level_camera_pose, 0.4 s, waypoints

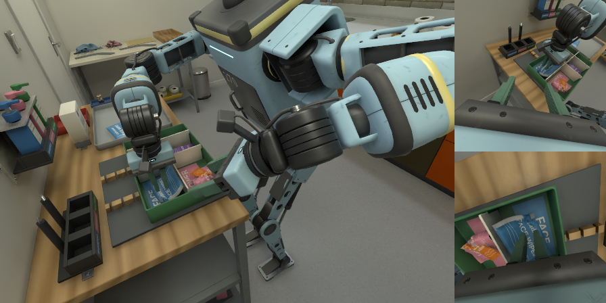R -231 469 504, 0 100 0, -91 0 -41, 14. L -67 306 340, -76 57 32, 38 -2 93, 60. Base. Camera 1352, -5 59 81, 100 9 0
R442617376500600500409500459014 L483577335424557532538498593060 B500500500

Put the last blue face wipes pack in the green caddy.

R440602380500600500409500459021 L483576335424557532537498593060
